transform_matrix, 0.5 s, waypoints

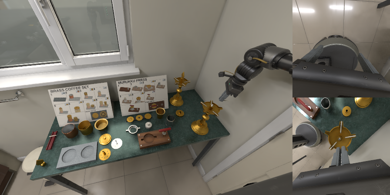R 529 -567 1128, 9 15 -98, 82 -57 -1, 4. L 15 311 523, 11 -2 -99, 97 -21 11, 110. Base. Camera 131 -19 1622, 71 -16 -69, -22 -98 0
right matrix: 0.565 0.820 0.092 0.529 0.806 -0.572 0.149 -0.567 0.175 -0.010 -0.985 1.128; gripper: 0.004
left matrix: 0.213 0.971 0.109 0.015 0.977 -0.212 -0.024 0.311 0.000 0.111 -0.994 0.523; gripper: 0.110
base: 0.000 0.000 0.000

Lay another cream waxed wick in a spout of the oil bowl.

right matrix: 0.312 0.949 0.040 0.534 0.941 -0.314 0.125 -0.571 0.131 -0.001 -0.991 1.098; gripper: 0.000
left matrix: 0.213 0.971 0.110 0.016 0.977 -0.212 -0.024 0.311 0.000 0.113 -0.994 0.523
base: 0.000 0.000 0.001
